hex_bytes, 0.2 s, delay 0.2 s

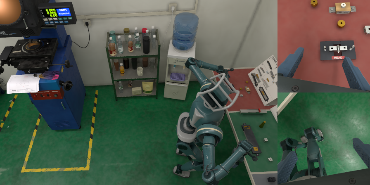R 628 1442 576, 0 100 1, -45 1 -90, 110. L 856 1567 1433, 64 77 3, -17 18 -97, 77. Base. Camera 1654, -3 77 64, 100 3 0

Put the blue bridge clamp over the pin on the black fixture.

8008008008008008000007856EF80278E6E593D05A800800800
